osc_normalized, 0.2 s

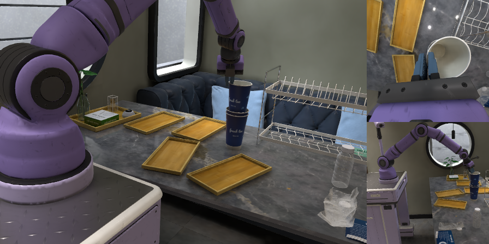R 1037 -120 274, 43 12 -89, 40 -91 7, 7. Camera -151 -598 549, 82 46 -34, 51 -86 5

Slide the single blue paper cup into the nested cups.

[-0.003, -0.003, -0.238, 0.015, -0.001, -0.002, 0.83]
